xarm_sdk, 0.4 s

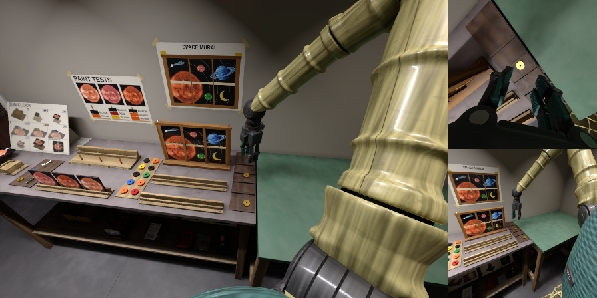R 545 -538 148, 3 -3 -100, -98 18 -3, 47. Base. Head -38 37. Camera 119 -54 661, 63 -49 -60, -62 -79 0
arm.set_servo_cartesian([544.9, -537.7, 147.7, -178.1, -1.4, -100.2])
arm.set_gripper_position(354)
base.move(0.0, 0.0, 0.0)
head.move(-38.0, 37.0)

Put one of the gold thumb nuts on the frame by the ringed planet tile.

arm.set_servo_cartesian([545.7, -538.2, 60.0, -180.0, -0.8, -56.9])
base.move(0.1, 0.0, 0.0)
